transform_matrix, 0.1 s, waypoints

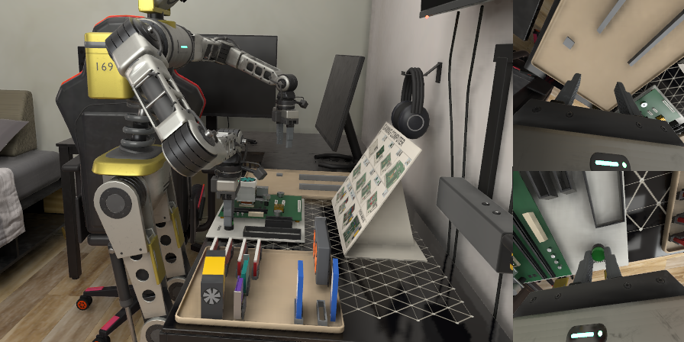R 247 -104 797, 0 0 -100, -1 -100 0, 22. L 380 392 911, 0 0 -100, 47 -88 0, 62. Base. Camera 393 -1266 1228, -6 97 -25, 100 7 2
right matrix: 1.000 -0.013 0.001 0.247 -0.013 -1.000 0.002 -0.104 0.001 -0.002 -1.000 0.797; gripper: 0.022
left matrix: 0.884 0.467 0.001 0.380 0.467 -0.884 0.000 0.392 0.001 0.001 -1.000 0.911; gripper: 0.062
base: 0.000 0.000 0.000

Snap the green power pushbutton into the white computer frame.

right matrix: 1.000 -0.017 -0.004 0.247 -0.017 -1.000 0.001 -0.105 -0.004 -0.001 -1.000 0.779; gripper: 0.000
left matrix: 0.884 0.467 0.001 0.381 0.467 -0.884 0.003 0.391 0.002 -0.003 -1.000 0.911
